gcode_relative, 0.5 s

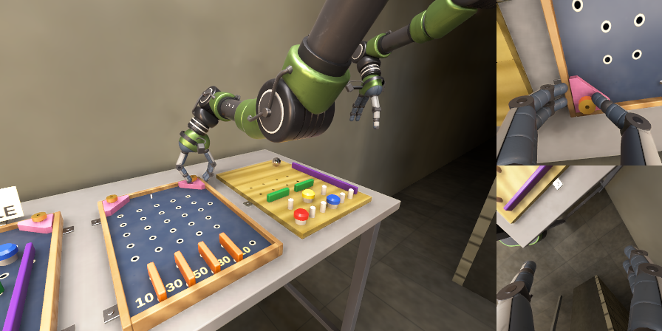R 686 -52 185, 0 0 -100, 100 0 0, 126, tips 0 -75 146, 12 74 147, -12 74 147. L 551 537 37, 0 0 -100, -30 95 0, 35, tips 0 27 146, 12 -25 147, -12 -25 146. Base. Camera -128 412 336, 93 -5 -36, -5 -100 0

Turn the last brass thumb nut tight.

T1 G91 G1 X-0.1 Y0.2 Z-0.1
T2 G91 G1 X11.2 Y4.2 Z0.2 A0.0 B0.0 C0.0 S23.1
T2 M100 (thumb) 0.0 -1.1 -0.9
M100 (base) -0.1 0.2 0.0
